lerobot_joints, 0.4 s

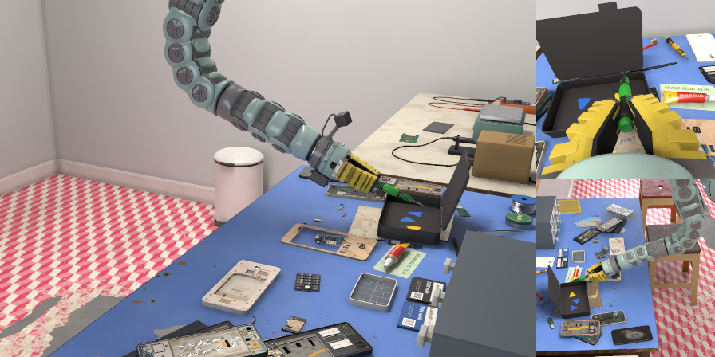R joints 2 -8 1 23 56 -2 120, 572 8 97, 91 7 -40, 10 -99 5, 7. Torso joints 722. Camera 824 -1044 472, -38 86 -33, 91 41 3
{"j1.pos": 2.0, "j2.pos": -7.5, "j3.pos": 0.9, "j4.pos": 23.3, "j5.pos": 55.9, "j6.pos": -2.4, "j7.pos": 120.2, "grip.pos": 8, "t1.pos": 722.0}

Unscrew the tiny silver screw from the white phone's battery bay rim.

{"j1.pos": 22.0, "j2.pos": -7.9, "j3.pos": -2.3, "j4.pos": 28.3, "j5.pos": 26.6, "j6.pos": -13.2, "j7.pos": 130.9, "grip.pos": 2, "t1.pos": 723.0}
